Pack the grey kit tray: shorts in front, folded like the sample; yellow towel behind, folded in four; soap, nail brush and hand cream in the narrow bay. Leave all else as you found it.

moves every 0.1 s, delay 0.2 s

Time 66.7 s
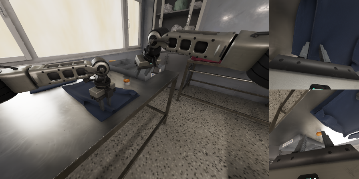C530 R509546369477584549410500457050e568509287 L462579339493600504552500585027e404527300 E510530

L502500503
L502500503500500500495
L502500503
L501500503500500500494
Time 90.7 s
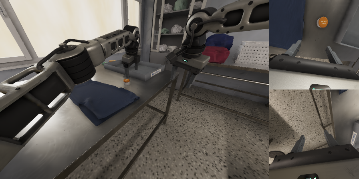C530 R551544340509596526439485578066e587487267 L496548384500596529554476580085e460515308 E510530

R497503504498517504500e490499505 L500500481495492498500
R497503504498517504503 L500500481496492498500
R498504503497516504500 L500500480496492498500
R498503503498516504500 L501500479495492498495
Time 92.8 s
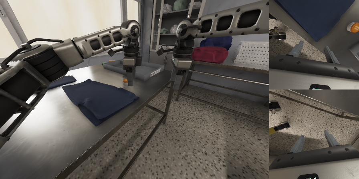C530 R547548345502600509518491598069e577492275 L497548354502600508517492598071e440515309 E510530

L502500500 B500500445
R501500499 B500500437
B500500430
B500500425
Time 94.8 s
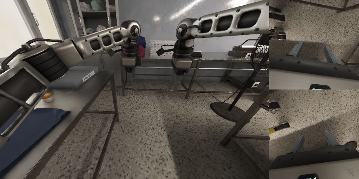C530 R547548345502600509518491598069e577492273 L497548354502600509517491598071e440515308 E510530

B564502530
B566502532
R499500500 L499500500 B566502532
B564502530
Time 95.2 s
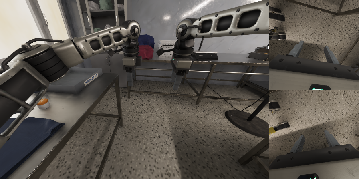C530 R547548345502600509518491598069e577492271 L497548354502600508517491598071e440515307 E510530

B558501527
B551501524
B541501520
B531501515
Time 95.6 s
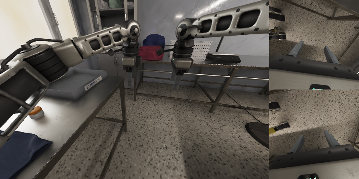C530 R547548345502600508518491598069e577492275 L496548354502600508517492598071e439515309 E510530

R501499499 L501499499 B519500509
B507500504
B500500505
B499500511
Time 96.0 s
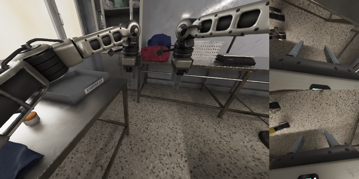C530 R547548345502600508518491598069e577492275 L497549354502600508517492598071e439515309 E510530

B500500519
B500500527
R499500500 L499500500 B500500534
B501500541
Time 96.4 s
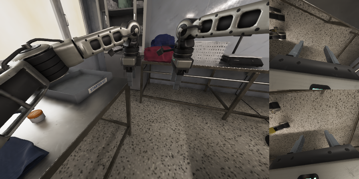C530 R547548345502600509518491598069e578492275 L497548354501600508517492598071e440515310 E510530

R499500500 L499501500 B501500547
R499500500 B500500554
B500500560
B500500565
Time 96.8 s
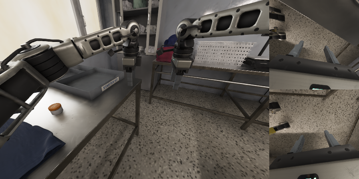C530 R547548345502600508518491598069e578492274 L496549354502600508517492598071e441515311 E510530

R500500501 L499500500 B500500569
B500500574
R499500500 B500500578
B500500581
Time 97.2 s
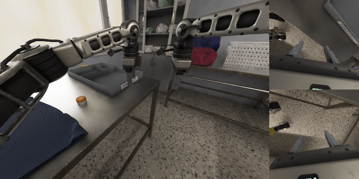C530 R547548345502600509518491598069e578492273 L496549354502600508517491598071e441515311 E510530

B500500583
B500500584
B500500585
B500500586
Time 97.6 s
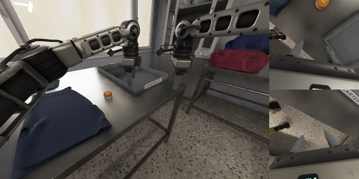C530 R546548345502600508518491598069e578492273 L496548354502600508517491598071e442515311 E510530

B500500586
B500500584
B500500582
B500500580
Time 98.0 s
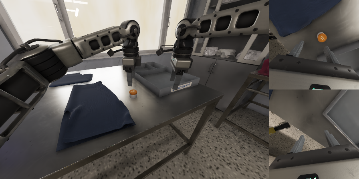C530 R546548345502600508518491598069e577492276 L496549354502600508517491598071e439515309 E510530

B500500577
B500500573
B500500569
B500500564
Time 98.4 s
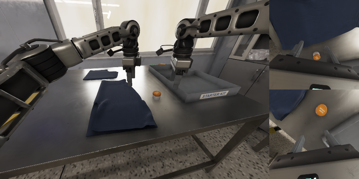C530 R546548345502600508518491598069e578492274 L496549354502600508517491598071e441515311 E510530

B500500558
B500500552
R501500500 L501500500 B500500546
B500500539
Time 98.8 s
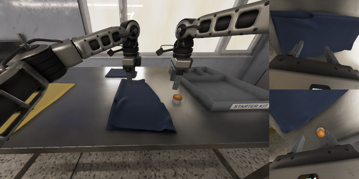C530 R546548345502600508518491598069e577492276 L496548354502600508517491598071e439515309 E510530

B500500532
R501500499 B500500524
L501500500 B500500517
L502500500 B500500510
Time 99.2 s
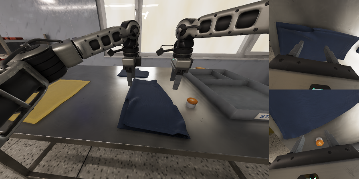C530 R547548345502600509518491598069e577492275 L496549354502600508517491598071e440515310 E510530

R501500500
hold
hold
hold
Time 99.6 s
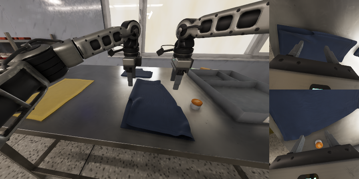C530 R547548345502600509518491598069e577492275 L497549354502600508517491598071e439515309 E510530

hold
R501504503 L501504503
R502508506499500500500e501510507 L502507506499500500500
R502511508e501514510 L503511509
R503512509498500500500 L504512510498501500500
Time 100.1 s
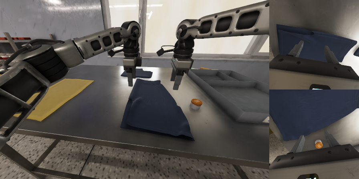C530 R547550346502600508518492598069e577494277 L497550355502600508517492598071e441516310 E510530

R503513510498500501500 L504514510
R502516510 L504515510498500501500
R502517509499501500500 L503516510
R502517508498500500500 L503517509499501501500
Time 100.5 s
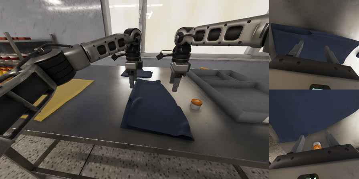C530 R549555350501600506518494598069e576499281 L499556359501600505517495598071e445518311 E510530

R502518508498500501500 L502518508498501500500
R502519507498500501500 L502518507498500500500
R501519505 L502519505498500500500
R500519504499500500500 L501519504
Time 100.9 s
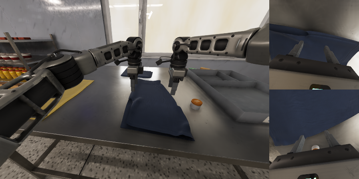C530 R549562353500600503518497598069e575504284 L500562362501600503518497598071e448521311 E510530

R501519503499501500500 L501518503
R501518502 L500518503499500500500
R501517502499500500500 L500517502
R501515502 L500516501
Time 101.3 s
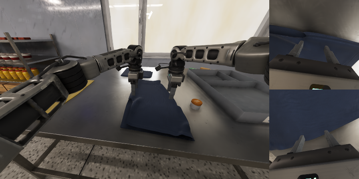C530 R550570355500600501519499598069e574509286 L500570364500600501518499598071e450525312 E510530

R500514501 L500513501
R499511500 L500511501
R500506500 L500507500
R500502500
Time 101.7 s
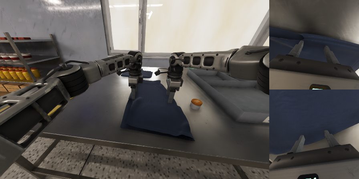C530 R550577355500600500518499598069e573512288 L500576365500600500519500598071e451528312 E510530

L500500500500500501497
hold
hold
hold
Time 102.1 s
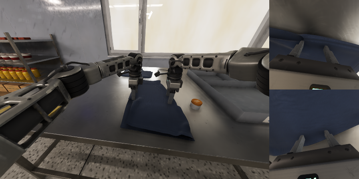C530 R550578355500600500518499598069e574513288 L500578365500600500518500598068e451529312 E510530

hold
R500501500
R500502500 L500502500500500499503
R500503500499500500500 L500503500
R500503500 L500504500
R500502500 L500504500500500500497
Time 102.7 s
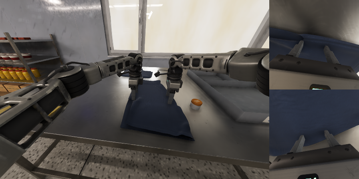C530 R550578355500600500519500598069e574513288 L500578365500600500519500598071e451529312 E510530

R500501500 L500504500
R500502500 L500504500
R500503500 L500504500
R500503500 L500504500
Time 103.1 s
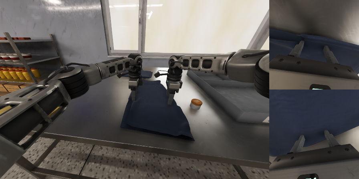C530 R550579355500600500518500598069e573514288 L500579365500600500519500598068e450530312 E510530

hold
R500503500 L500505500
hold
R500503500
R500504500
hold
R500504500 L500506500
hold
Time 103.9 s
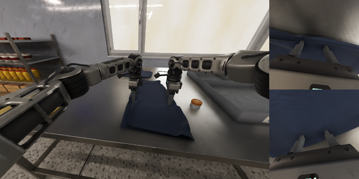C530 R550580356500600500519500598069e573514288 L500580365500600501519499598068e450530313 E510530

hold
R500504500500500500495 L500505500499500501495
hold
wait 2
R500504500499500500493 L500505501500500500494
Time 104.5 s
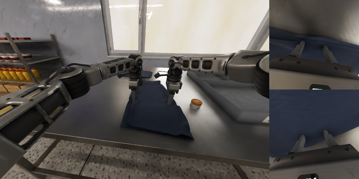C530 R550580356500600500519500598064e574514288 L500580365500600500518500598064e451530313 E510530

hold
hold
R500504501500500500500
R500505501500500500494 L500506500500500500493
L500505500
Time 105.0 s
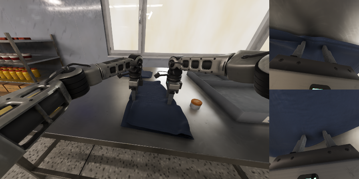C530 R550580356500600500519500598057e574514288 L501580365500600500518500598058e451530313 E510530

R500504500
hold
R500504500500500500494 L499505501499500500494
hold
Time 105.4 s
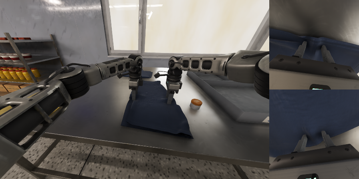C530 R550580356500600500519500598052e574514288 L501580365500600501518500598051e451530313 E510530

hold
L500505500
R501505500499500500493 L500505500500500500494
hold
R501504500 L499506501
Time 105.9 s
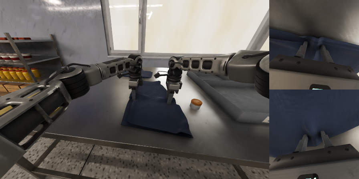C530 R550580356500600501519499598046e574514288 L501580365500600500518500598045e451530313 E510530

hold
R500504500500500500494 L499506501500500501493
hold
R501505500 L500505500
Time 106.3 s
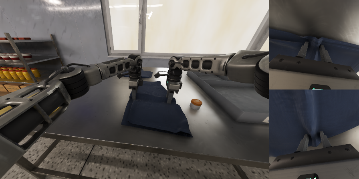C530 R550580356500600500519500598034e574514288 L500580365501600500518500598033e451530313 E510530

L500505500499500500500
R500505500499500499493 L500505500499500500494
hold
hold
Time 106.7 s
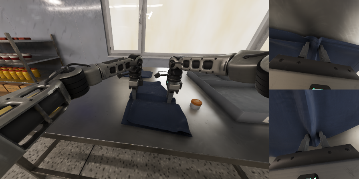C530 R550579356500600501519499598028e574514288 L501580365500600500518500598028e451530313 E510530

hold
R500505500499500500494 L500505501500500500494
hold
hold
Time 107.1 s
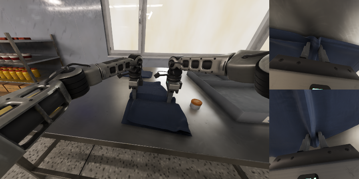C530 R550579356500600500519499598028e574514288 L500580365500600500518500598028e451530313 E510530

hold
R500505500500499500493 L499504500499500500493
hold
R501505500
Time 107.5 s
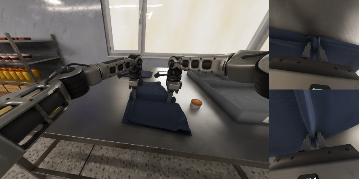C530 R550579356500600500519500598017e573514289 L501580365500600500518500598016e451530313 E510530

hold
R500505500499500500493 L500505500500500501494
hold
hold
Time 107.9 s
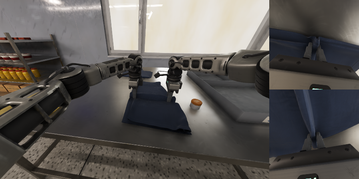C530 R550579356500600501518499598012e574514288 L500580365500600500518500598012e451530313 E510530

hold
R500504500499500500494 L500504501499500500494
R500505500499500500494 L500504501499500500494
R500505500499500500495 L500504500500500500495
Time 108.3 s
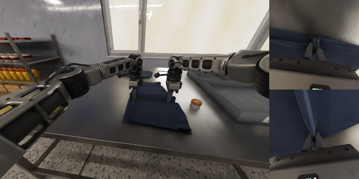C530 R550579356500600501518499598010e574514288 L500580365500600500518500598011e451530313 E510530

R500505500499500500495 L500505500500500500495
R500505500500500500495 L500505500500500500495
hold
hold
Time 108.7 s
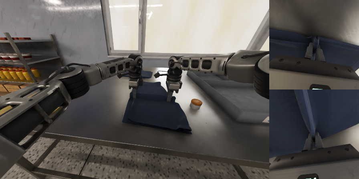C530 R550579356500600500518500598010e573514289 L501580365500600500518500598011e451530313 E510530

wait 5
R501501500 L500501500
R501497500 L500497500
R501493500 L500493500
R500489500501500500500 L500489500
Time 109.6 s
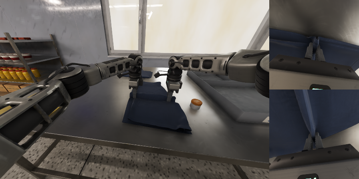C530 R550579355500600500518499598010e574514288 L500579365500600501518499598011e451530312 E510530

R500487500 L500486501501501500500
R501486500501501500500 L500484500
R501484500501501500500 L500484500501500500500
R500483500 L500484500
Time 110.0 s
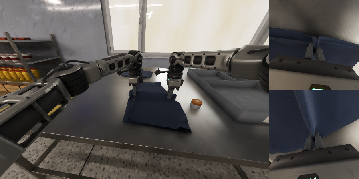C530 R550574355500600501519499598009e574511287 L500574365500600501519499598011e451527312 E510530

R500483501501500499500 L500483500501500500500
R500483501 L500483500502500500500
R500483500502500500500 L500483501
R500484500 L499483501501500499500
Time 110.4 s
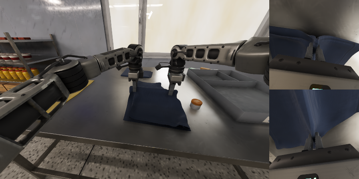C530 R550566356501600503519497598009e573508286 L501567365500600503519497598011e451523312 E510530

R501485500501500500500 L500484500
R500485500 L500485500501500500500
R500486500501500499500 L500486500
R500487500 L500487500501500500500
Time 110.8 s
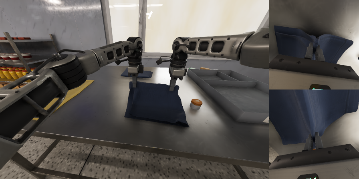C530 R550560356501600504519496598009e574506285 L500560365501600504519496598010e451521311 E510530

R500489500501500500500 L500489500
R500491500 L499491500501500500500
R500495500
R500498500 L500498500
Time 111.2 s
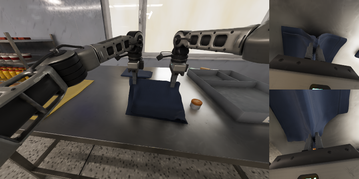C530 R550555356501600506519494598009e573504284 L501555365501600505519495598010e452518310 E510530

hold
hold
hold
hold
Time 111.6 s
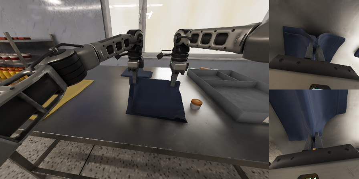C530 R550554356501600506518494598009e572504284 L501554365501600506519494598010e453517310 E510530

R500496500502500500500 L500495500501500500500
R500491500503500499500 L499490500502500499500
R500486500503500499500 L499486500503500499500
R500485500503501499500 L500486500503500499500
R501484500504501499500 L500484500504500500500
R500482500505500499500 L500482499504500500500
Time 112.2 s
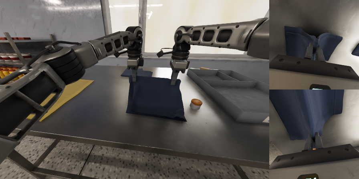C530 R550551356502600509518491598009e573502283 L500551365502600509519491598010e451516310 E510530

R500481500505500499500 L500481499504500499500
R500481500505500499500 L500481500505500499500
R500480499505500499500e500487492 L499480500505500499500
R500479499505500499500e499487491 L499480500505500499500
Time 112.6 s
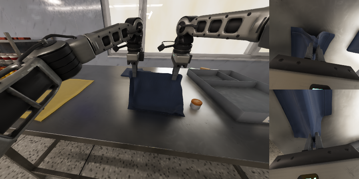C530 R550543356503599516519484597009e574497280 L501543365503599515519485597010e450511308 E510530

R500479500505500499500e500489492 L500479500505500499500
R500479500505500499500e501490492 L500479500506500499500
R500478500506500499500e501489492 L500478499506500499500
R500478499506500499500 L500478499506500499500
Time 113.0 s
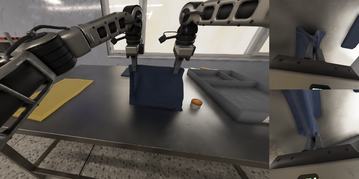C530 R550536355504597522518477596009e574493277 L500535365504598522518478596010e449508307 E510530

R500478500506500499500 L500478500506500499500
R500479500507500499500 L500479500506500499500
R500479500507500498500 L499479500507500498500
R500479499507500498500 L500479500507500498500
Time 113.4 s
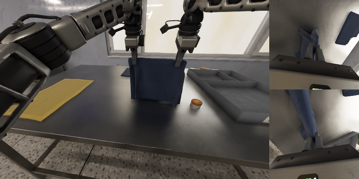C530 R550527355506595530518469593009e574489274 L500526365506595530518469593010e447504306 E510530

R499480500507500498500 L500480500507500499500
R500481500507500499500 L500481500507500499500
R501481500507500499500 L500481500507500499500
R500482500507500499500 L500482500507500498500
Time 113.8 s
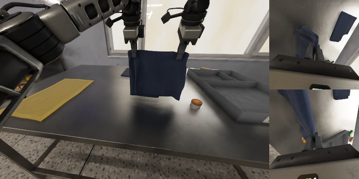C530 R550518355508591540517459590009e575485270 L500518365508592539517460590010e445500304 E510530

R500483500507500499500 L500483499507500499500
R500484500506500499500 L499484500506500499500
R500486499505500499500 L500485500505500499500
R500488499505500499500 L500487500505500499500
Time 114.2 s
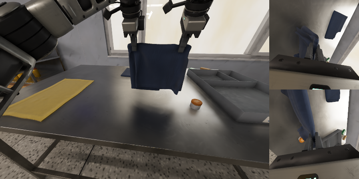C530 R550510355509586550516449585009e576481266 L500509365509586550516450585010e443497302 E510530

R500489500505500499500 L500489500505500499500
R500490500504500499500 L500490499504500499500
R500494500 L500494500
hold
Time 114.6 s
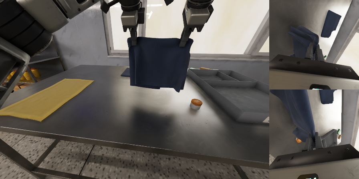C530 R550505355510583555515444581009e577480264 L500505365511583555516444581009e442496301 E510530

L500500500
hold
hold
hold
